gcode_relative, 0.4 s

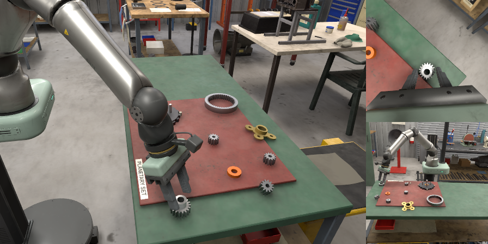R 512 -505 48, 26 -24 -94, -67 -74 0, 48. Camera 401 -926 525, 21 82 -54, 97 -23 4

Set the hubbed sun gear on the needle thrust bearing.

G91 G1 X0.1 Y0.4 Z-11.7
